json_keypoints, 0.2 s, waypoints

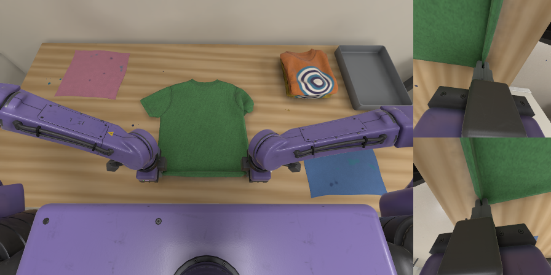R 263 -143 26, -1 0 -100, 100 0 -1, 4. L 262 159 27, -2 0 -100, -100 0 2, 4. Base. Head 0 66. Camera 110 0 654, 41 0 -91, 0 -100 0
{"right": {"points": [264.4, -143.1, 146.4, 251.0, -143.3, 26.5, 274.8, -143.3, 26.2]}, "left": {"points": [264.5, 159.4, 146.9, 250.3, 159.1, 27.1, 273.9, 159.0, 26.7]}, "base": [0.0, 0.0, 0.000], "head": [0.002, 1.153]}

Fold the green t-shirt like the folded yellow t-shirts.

{"right": {"points": [263.4, -143.2, 145.0, 250.9, -143.3, 25.1, 274.7, -143.4, 25.0]}, "left": {"points": [262.9, 160.0, 145.6, 249.8, 159.3, 25.7, 273.5, 159.2, 25.5]}, "head": [0.002, 1.151]}
